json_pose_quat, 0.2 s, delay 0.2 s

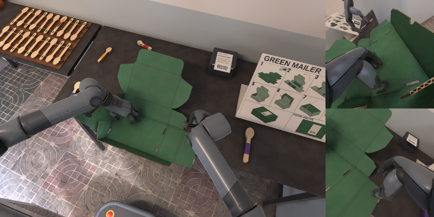R 570 -193 854, -20 18 -96, 97 15 -17, 50, tips 16 13 123, 27 80 125, 6 80 124, -16 80 121. L 541 103 799, 2 0 -100, -17 99 0, 51, tips 17 -13 124, 27 -80 125, 6 -80 125, -16 -80 121. Base. Camera 210 -183 1659, 45 15 -88, 32 -95 0
{"right": {"position": [0.570, -0.193, 0.854], "rotation": [0.133, -0.653, -0.746, -0.001], "gripper": 0.050, "thumb": [0.016, 0.013, 0.123], "index": [0.027, 0.080, 0.125], "middle": [0.006, 0.080, 0.124], "ring": [-0.016, 0.080, 0.121]}, "left": {"position": [0.541, 0.103, 0.799], "rotation": [0.011, -0.085, 0.996, -0.001], "gripper": 0.051, "thumb": [0.017, -0.013, 0.124], "index": [0.027, -0.080, 0.125], "middle": [0.006, -0.080, 0.125], "ring": [-0.016, -0.080, 0.121]}, "base": [0.000, 0.000, 0.000]}

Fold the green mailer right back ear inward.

{"right": {"position": [0.599, -0.174, 0.818], "rotation": [0.143, -0.687, -0.712, -0.015], "thumb": [0.017, 0.014, 0.123], "index": [0.026, 0.079, 0.125]}, "left": {"position": [0.540, 0.106, 0.788], "rotation": [0.008, -0.083, 0.997, -0.003], "gripper": 0.048, "thumb": [0.015, -0.016, 0.124], "index": [0.026, -0.080, 0.125], "middle": [0.006, -0.081, 0.125]}}
